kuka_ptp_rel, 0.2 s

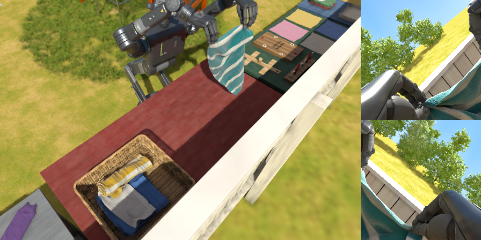R joints 149 29 -90 69 93 -64 29, 587 -95 1342, 49 18 -85, 79 30 53, 0, tips 15 44 125, 22 53 126, 1 50 126, -13 47 122, -28 49 109. L joints 150 28 -91 69 94 -63 29, 588 101 1341, 50 -19 -85, -79 30 -53, 0, tips 17 -41 123, 22 -56 127, 4 -54 126, -13 -47 121, -28 -49 110. Torso joints 174. Base. Camera 1222 -786 1951, -48 39 -79, 61 79 2

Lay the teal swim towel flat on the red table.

R: PTP_REL {A1 0.05, A2 -0.38, A3 -0.04, A4 -0.18, A5 -0.07, A6 -0.04, A7 0.12}
L: PTP_REL {A1 -0.05, A2 0.38, A3 0.05, A4 0.17, A5 0.06, A6 0.04, A7 -0.13}
SET_base({forward 12.7, left -46.5, turn_left 1.52})
